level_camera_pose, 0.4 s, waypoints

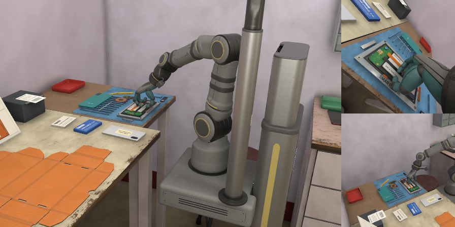R -85 566 1387, 5 100 -3, -94 6 34, 6, tips 15 26 91, 15 51 90, 5 37 62. Base. Camera 581, 1 39 92, 100 -3 0
R479642597505600497406506534006t500500500i500500500m500500500 B500500500

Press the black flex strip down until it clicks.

R479641596506600495406507534006i500501502 B500499500
